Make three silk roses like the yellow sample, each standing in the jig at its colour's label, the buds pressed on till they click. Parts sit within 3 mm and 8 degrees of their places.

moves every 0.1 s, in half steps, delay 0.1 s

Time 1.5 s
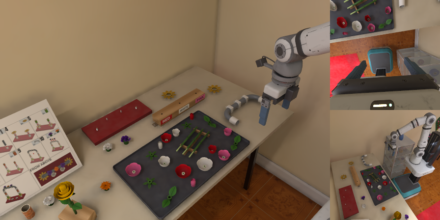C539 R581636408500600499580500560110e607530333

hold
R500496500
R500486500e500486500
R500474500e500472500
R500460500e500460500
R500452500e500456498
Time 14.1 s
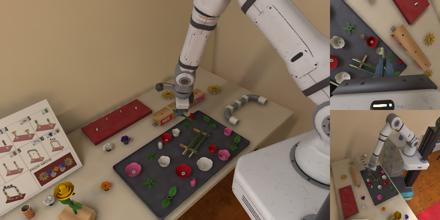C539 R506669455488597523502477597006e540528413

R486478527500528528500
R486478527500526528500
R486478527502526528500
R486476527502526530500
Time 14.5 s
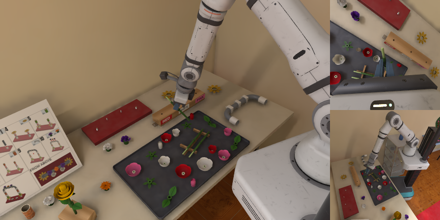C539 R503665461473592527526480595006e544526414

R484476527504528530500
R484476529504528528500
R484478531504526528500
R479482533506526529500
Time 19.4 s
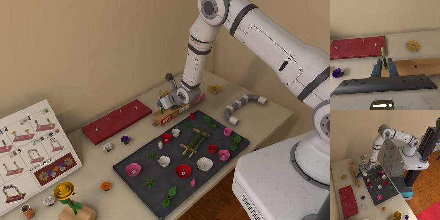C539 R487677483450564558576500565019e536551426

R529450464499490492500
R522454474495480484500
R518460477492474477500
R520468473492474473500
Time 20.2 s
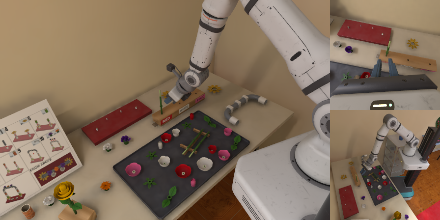C539 R496664471455579541555489583019e545531419

R523512468496474470500
R521514467496474470500
R520512469496474472500
R520512471498474472500
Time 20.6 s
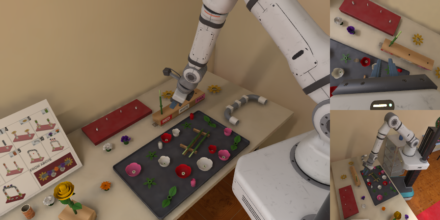C539 R501666464466589530535482592019e545529417

R520512471500474470500
R520512471500472470500
R518512471500472470500
R518512471500474470500
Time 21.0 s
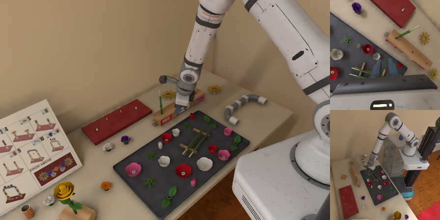C539 R506669458482595524509477597019e542528414

R518512473502474470500
R518512473504474470500
R520510475504474470500
R518510475502474472500
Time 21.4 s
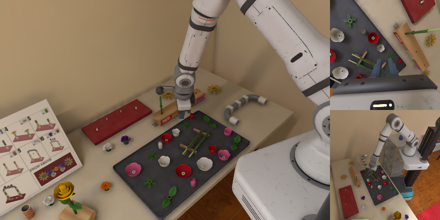C539 R509671453496597524489476596019e539529412

R518510475504474472500
R518512475504474470500
R516512475504474470500
R514512477504472472500
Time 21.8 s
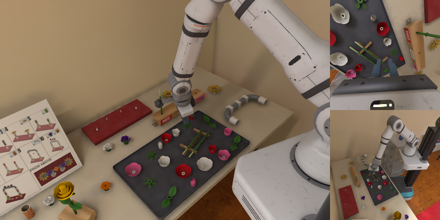C539 R513673448511596527466478591019e534531409

R516514479506472472500
R516514481506472470500
R513516483506474470500
R511518483508474473500
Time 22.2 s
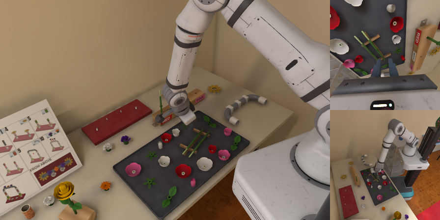C539 R516676444524591534445484582019e527535405

R511522485508472473500
R509522485508472473500
R507524488508472473500
R507526490508474475500
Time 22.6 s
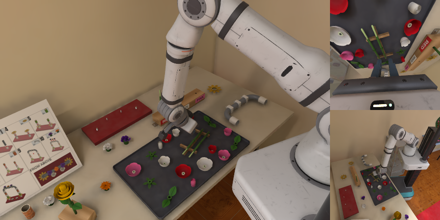C539 R518680441534583545427493568019e520541402

R507534492505484484500
R504538494502494494500
R502526498
R500510500
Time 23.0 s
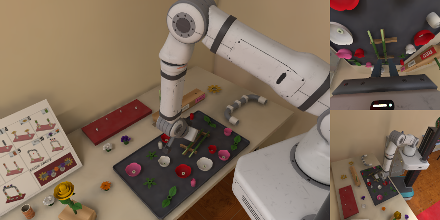C539 R520686439538577552419500559019e514550400

R500500500500500500500
hold
R500504500
R500526498
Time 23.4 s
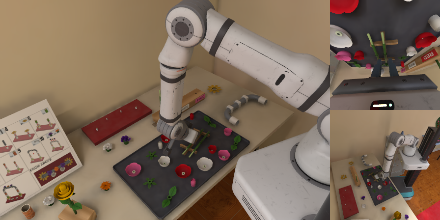C539 R519688439538577552419500559019e514551400

R502550498500498500500
R502552500
R500536500
R500518500
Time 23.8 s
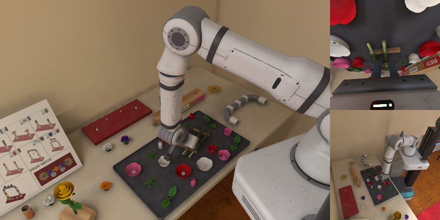C539 R520696439538576552418500558019e511560402

hold
hold
hold
R500498498500500500481
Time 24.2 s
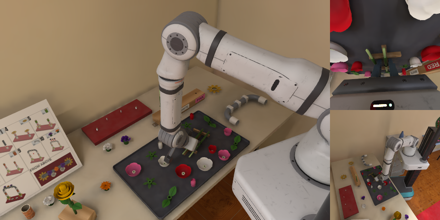C539 R520698439537577552418500558019e511561402

hold
hold
hold
hold
hold
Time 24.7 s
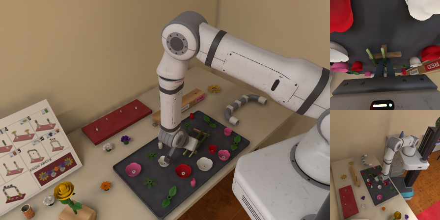C539 R520698439537576552418500558007e511561402

hold
hold
R500476502
R500452502500504504500
R500444504495512512500
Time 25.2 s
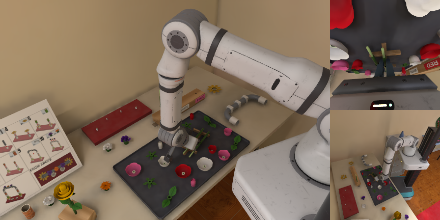C539 R519695439537577552418500558006e511559401

R502454504492522519500
R499460510492528525500
R499464512492528527500
R499464516492528525500
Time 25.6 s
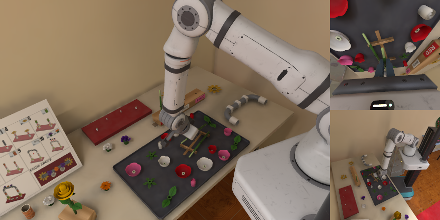C539 R519685441533584543429491570006e518547403

R501466518492528525500
R500470522494528526500
R500472524496528528500
R500474528496528528500
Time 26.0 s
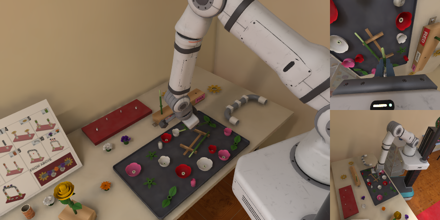C539 R519679444524591533447484583006e527538407

R500476530496528528500
R500480532496528526500
R497480534496528526500
R497482534498528528500
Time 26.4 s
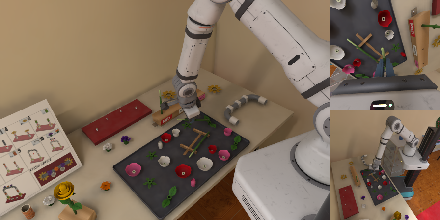C539 R519674451512596527469478592006e535532411

R499482536498528528500
R501482536498528528500
R499482538498528528500
R499482538500526528500
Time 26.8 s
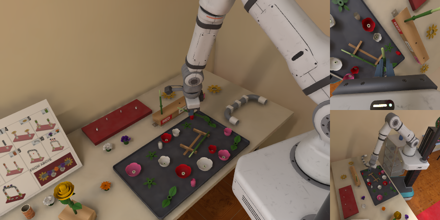C539 R519671458498597524493476597006e543529415

R497482540500526528500
R499482540502526528500
R499482542502528528500
R499482542502528528500
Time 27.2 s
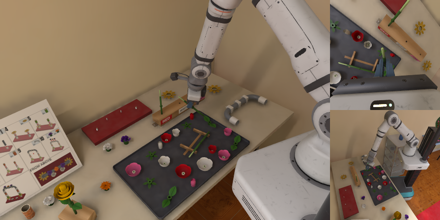C539 R518667466483595526516476596006e549527419

R499480542504526528500
R499478544504526528500
R498478546504526528500
R496480546504526530500
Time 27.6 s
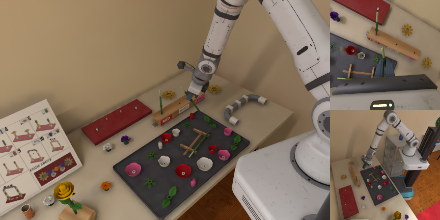C539 R518663475470590533539480590006e555526422

R498480546506526531500
R496482548508524529500
R494484550508524529500
R490492551508524531500
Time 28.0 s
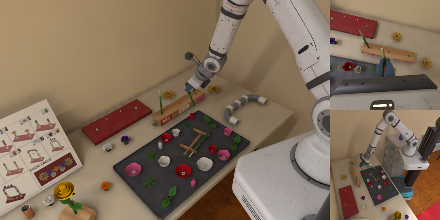C539 R517660485459581542558487580006e559527425

R486498553510524531500
R480510551510524531500
R474518550510522529500
R470528546507514519500
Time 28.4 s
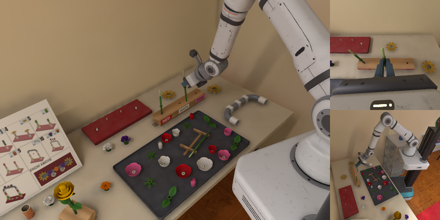C539 R514660496451568555573497568006e559533430

R471528538
R480518521
R493508508
hold
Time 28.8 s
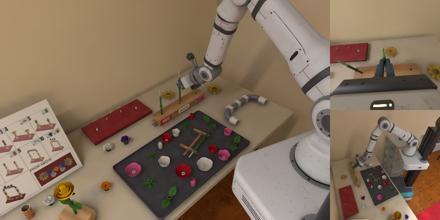C539 R509665502450564558576500565006e555542434

hold
R500500498
R500502498
R498508498
R496512498
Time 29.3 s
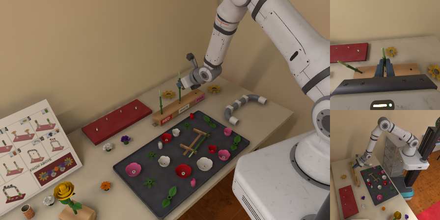C539 R509666502450564558576500565006e555543434

R496512498
R498510498
R500510500
R502510500
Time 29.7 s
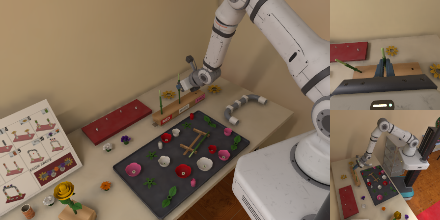C539 R508668502450564558576500565006e554545435

R502512500
R500512500
R500512500
R500510500
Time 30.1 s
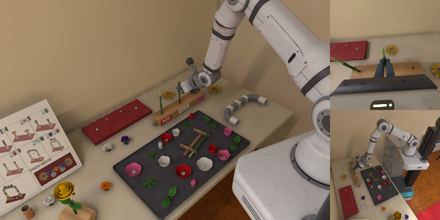C539 R508671502450564558576500565006e554547436

R500510500
R500512500
R500512498
R500512498
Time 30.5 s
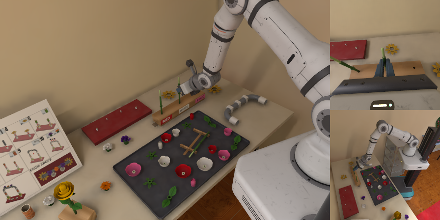C539 R508673502450564558576500565006e554549437

R500512500
R500512500
R500510500
R500508500
